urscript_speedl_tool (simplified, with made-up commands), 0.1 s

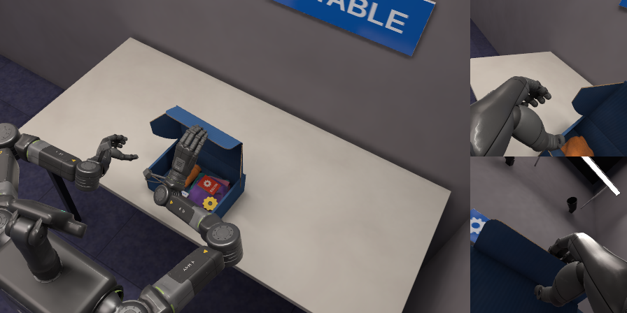R -73 1181 950, 53 -2 85, -1 -100 -2, 48, tips 15 15 124, 21 79 125, 4 78 125, -13 79 122, -27 86 108. L -303 1243 936, 68 57 46, 56 0 -83, 66, tips 15 -6 125, 21 -87 126, 4 -87 126, -13 -88 122, -27 -90 109. Base. Camera 2297, 3 81 59, 100 -4 0

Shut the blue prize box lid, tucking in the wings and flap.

right: speedl(in_tool([0.002, 0.018, 0.000, 0.08, 0.00, -0.03]), a=5)
right: rq_move(109)
right: set_thumb([0.000, -0.016, 0.001])
right: set_index([0.000, 0.018, 0.000])
right: set_middle([0.000, 0.016, 0.001])
right: set_ring([0.000, 0.017, 0.000])
right: set_little([0.003, 0.011, 0.004])
left: speedl(in_tool([0.000, 0.000, 0.000, 0.00, 0.00, 0.00]), a=5)
left: rq_move(78)
left: set_thumb([0.000, 0.000, 0.000])
left: set_index([0.000, 0.000, 0.000])
left: set_middle([0.000, 0.000, 0.000])
left: set_ring([0.000, 0.000, 0.000])
left: set_little([0.000, 0.000, 0.000])
set_base([0.000, 0.000, 0.00])
